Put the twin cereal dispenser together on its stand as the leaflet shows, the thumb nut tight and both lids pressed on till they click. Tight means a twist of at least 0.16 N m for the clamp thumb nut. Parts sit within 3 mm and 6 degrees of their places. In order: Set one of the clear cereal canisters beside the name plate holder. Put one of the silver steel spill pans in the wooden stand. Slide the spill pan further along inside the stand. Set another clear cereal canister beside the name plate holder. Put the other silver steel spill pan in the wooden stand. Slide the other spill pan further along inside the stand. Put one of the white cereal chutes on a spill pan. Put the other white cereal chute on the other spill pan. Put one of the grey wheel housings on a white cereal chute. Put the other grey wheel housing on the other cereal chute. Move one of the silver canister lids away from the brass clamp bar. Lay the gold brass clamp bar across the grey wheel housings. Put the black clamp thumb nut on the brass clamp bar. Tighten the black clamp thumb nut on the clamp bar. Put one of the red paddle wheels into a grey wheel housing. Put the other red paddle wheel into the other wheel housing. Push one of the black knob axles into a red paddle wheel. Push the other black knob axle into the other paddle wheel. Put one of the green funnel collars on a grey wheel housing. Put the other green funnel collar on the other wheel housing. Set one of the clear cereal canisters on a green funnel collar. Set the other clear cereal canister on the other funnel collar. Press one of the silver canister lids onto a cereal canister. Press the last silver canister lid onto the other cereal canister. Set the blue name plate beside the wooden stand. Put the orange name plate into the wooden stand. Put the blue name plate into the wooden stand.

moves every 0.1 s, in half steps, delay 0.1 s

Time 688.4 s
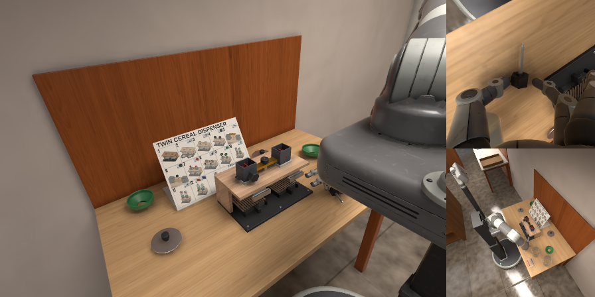C528 R604654444463593498407463493045t500466674i530624657m500534678r470625657e645493430

Rt500500502m500496500
R498506498500500502500t500502501m500495500
Rt500503501
Rt500503501m500495500
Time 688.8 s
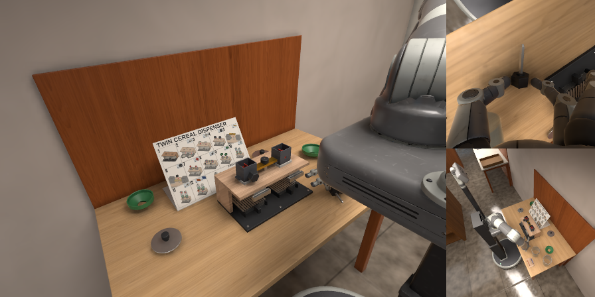C528 R604654444464593498407464493039t500468675i530624657m500530678r470625657e645493430

Rt500503501m500495500
Rt500503501
Rt500499501m500499500
Rt500506498i500497503m500489496r500497503
Rt500512496i500493506m500478492r500493506
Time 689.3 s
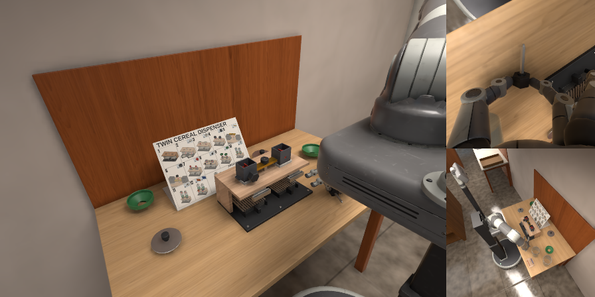C528 R604654444464593498407464493033t500472676i530624657m500528678r470625657e646493430

Rt500517494i500493506m500471489r500493506
Ri500492506r500492506
Rt500517494i500492506m500472489r500492506
R498502500i500492506r500492506
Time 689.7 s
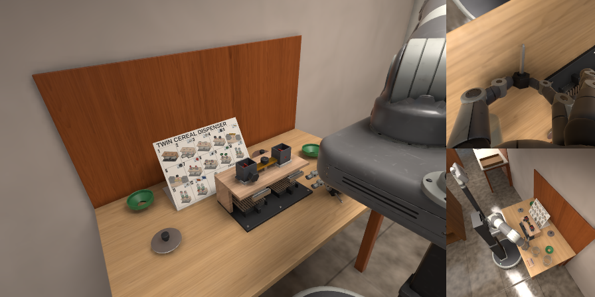C528 R604654444463593498407463493029t500473675i530616664m500525677r470616664e646494430

Ri500492505r500492505
Ri500492505r500492505
R500496498i500492505r500492505
R503474494i500492505r500492504e509476483
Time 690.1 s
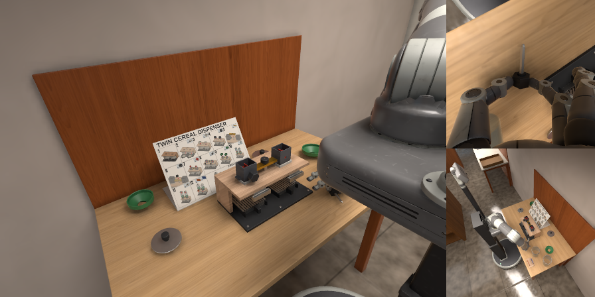C528 R604654444463593498407463493029t500473675i530607670m500525677r470607670e646494430

R509442487498500500500e502446476
R518412474490500499500
R519396466480504496500i500498501r500495502
R504398476471524488500
